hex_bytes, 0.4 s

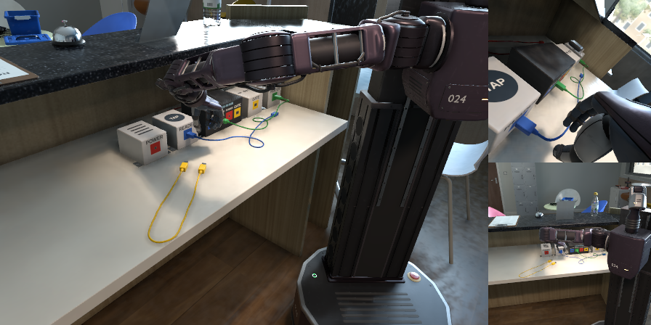R -94 419 905, -5 99 11, 61 -6 79, 26, tips 13 20 105, 18 59 105, 4 59 105, -11 59 102, -23 60 92. Base. Camera 1257, 2 51 86, 100 -4 0

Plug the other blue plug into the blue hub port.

6867F37A2800800800A8D800800800800800800800800800800800800800800800800800800
